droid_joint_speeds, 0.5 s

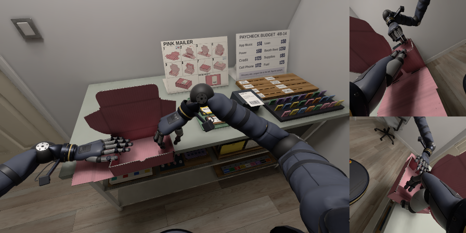R joints 52 36 -50 110 86 -81 -33, 440 -60 878, 0 3 -100, -7 100 3, 32, tips 15 23 124, 24 71 125, 6 71 125, -11 43 73, -21 39 59. L joints 42 60 -62 95 136 -54 -83, 450 167 800, -4 -50 -87, -10 86 -49, 28, tips 51 -105 74, 27 -143 97, 5 -154 102, -18 -145 97, -39 -123 85. Torso joints 615. Base. Head -12 45. Camera 127 -17 1330, 70 -14 -70, -20 -98 0

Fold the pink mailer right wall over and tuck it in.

[0.05, -0.01, 0.03, 0.01, 0.04, -0.04, 0.03, 0.66, 0.000, 0.000, 0.000, 0.000, 0.000, 0.000, 0.000, 0.000, 0.000, 0.000, -0.002, -0.008, 0.000, 0.000, 0.000, 0.00, 0.00, 0.00, 0.00, 0.00, 0.00, 0.00, 0.66, -0.003, -0.001, 0.001, 0.000, 0.000, 0.000, 0.000, 0.000, 0.000, 0.000, 0.000, 0.000, -0.001, 0.002, 0.002, 0.000, 0.000, 0.000, 0.002, 0.00, 0.00]
